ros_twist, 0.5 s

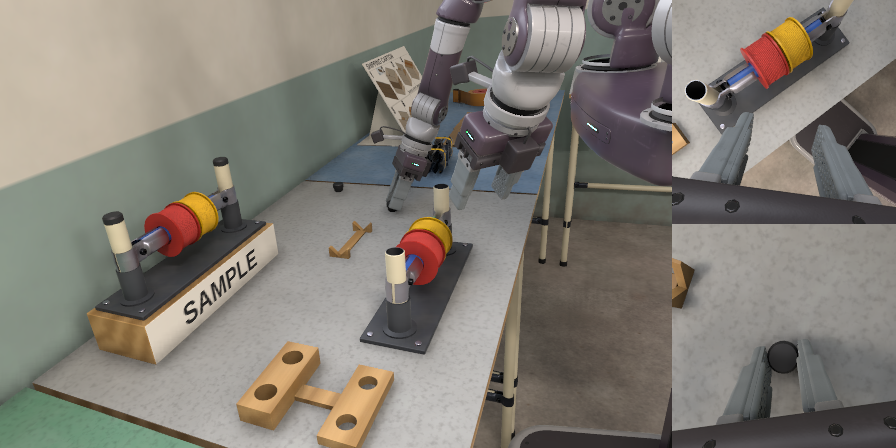R 482 -247 22, 38 12 -92, 29 -96 -1, 27. L 311 191 215, 24 -39 -89, -85 -52 0, 56. Base. Camera 341 853 476, 23 -88 -41, -97 -21 -10

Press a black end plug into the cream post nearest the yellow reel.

right_twist: {linear: {x: -0.025, y: 0.042, z: 0.142}, angular: {x: 0.00, y: -0.01, z: 0.20}}
right_gripper: {position: 0.000}
left_twist: {linear: {x: 0.000, y: 0.000, z: 0.000}, angular: {x: 0.00, y: 0.00, z: 0.00}}
left_gripper: {position: 0.056}
cmd_vel: {linear: {x: 0.000, y: 0.000}, angular: {z: 0.000}}
